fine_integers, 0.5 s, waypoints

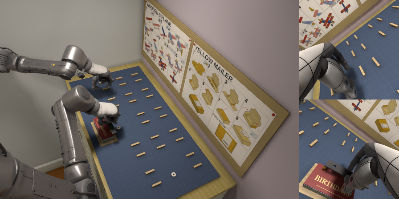R 494 18 80, 0 1 -100, 98 -20 0, 4, tips 17 37 122, 19 66 123, 7 48 71, -11 45 62. L 571 225 89, 0 0 -100, -99 15 0, 15, tips 16 -29 122, 18 -72 124, 7 -47 80, -11 -44 71. Base. Camera 223 -576 868, 45 55 -70, 81 -58 7
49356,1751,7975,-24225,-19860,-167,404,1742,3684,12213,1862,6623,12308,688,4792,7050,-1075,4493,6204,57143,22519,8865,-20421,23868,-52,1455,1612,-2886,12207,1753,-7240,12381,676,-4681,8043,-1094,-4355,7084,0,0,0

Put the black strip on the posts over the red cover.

49264,3426,6422,-24327,-19586,-197,0,1838,4144,12071,1931,6157,12131,689,4742,7085,-1072,4481,6245,57148,22519,8869,-20417,23867,-44,1453,1586,-2832,12221,1741,-7241,12383,737,-4699,8026,-1093,-4354,7048,9,4,4
